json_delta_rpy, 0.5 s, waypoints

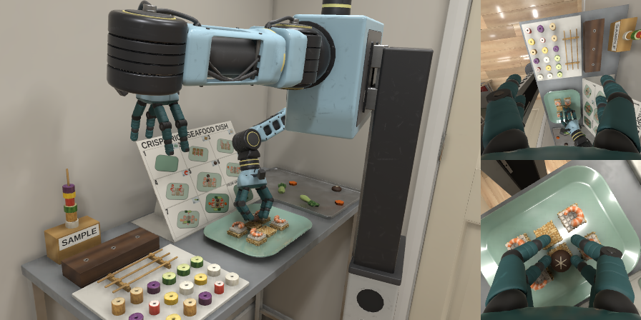R 244 -94 58, -30 29 -91, 69 72 0, 28, tips 19 -22 131, 19 22 131, -19 23 131, -19 -23 131. L 341 240 346, 0 0 -100, 93 -36 0, 112, tips 19 66 131, 19 -66 131, -19 -66 131, -19 66 131. Base. Camera -134 899 560, 38 -87 -30, -91 -41 4

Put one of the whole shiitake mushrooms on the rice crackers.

{"right": {"position": {"x": -0.4, "y": 0.6, "z": -11.5}, "rotation": {"roll": -0.1, "pitch": 0.2, "yaw": 0.5}, "grip": 0.35, "thumb": {"thumb_x": 0.0, "thumb_y": -6.0, "thumb_z": 0.0}, "index": {"index_x": 0.0, "index_y": 6.0, "index_z": 0.0}, "middle": {"middle_x": 0.0, "middle_y": -3.3, "middle_z": -1.9}, "ring": {"ring_x": 0.0, "ring_y": 3.4, "ring_z": -1.7}}, "left": {"position": {"x": 0.2, "y": 0.0, "z": -0.1}}, "base": {"forward": -0.1, "left": 0.1, "turn_left": 0.0}}
